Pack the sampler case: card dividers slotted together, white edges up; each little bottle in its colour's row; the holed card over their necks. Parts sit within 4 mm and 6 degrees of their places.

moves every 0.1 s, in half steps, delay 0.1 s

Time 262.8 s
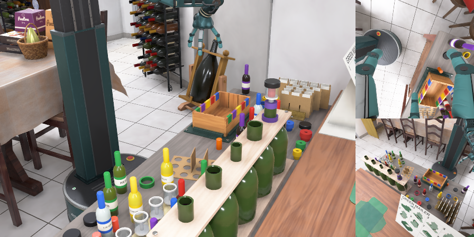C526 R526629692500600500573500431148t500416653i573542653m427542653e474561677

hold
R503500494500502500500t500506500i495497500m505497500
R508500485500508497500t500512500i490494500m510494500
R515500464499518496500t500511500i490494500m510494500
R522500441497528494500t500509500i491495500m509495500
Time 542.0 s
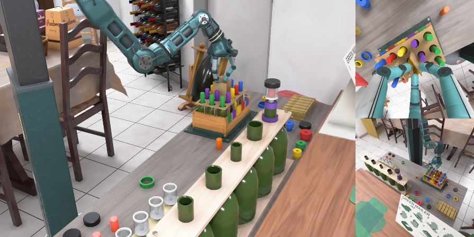C526 R538633609501600498400501501029t500477652i520512652m481511652e466606588

R500422500
R500430500
R500446500
R500464500
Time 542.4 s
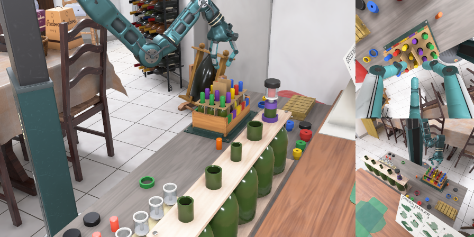C526 R538619609501600498400501501040t500472652i524514652m476514652e471602590

R500484500
hold
hold
hold
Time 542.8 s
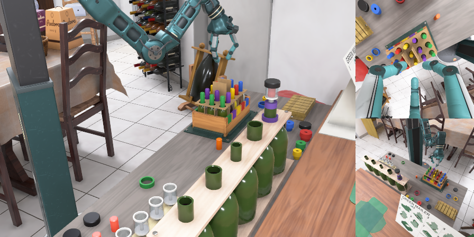C526 R538615609501600498400501501040t500472652i525514652m475514652e473600591

hold
hold
hold
hold
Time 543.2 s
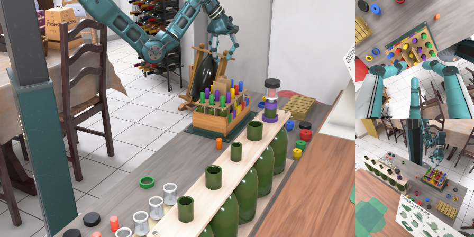C526 R538615609501600498400501501040t500472652i525514652m475514652e473600591

hold
hold
hold
hold
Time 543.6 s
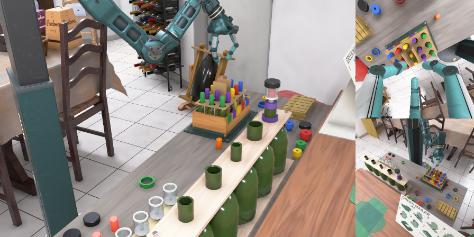C526 R538615609501600498400501501040t500472652i525514652m475514652e473600591

done
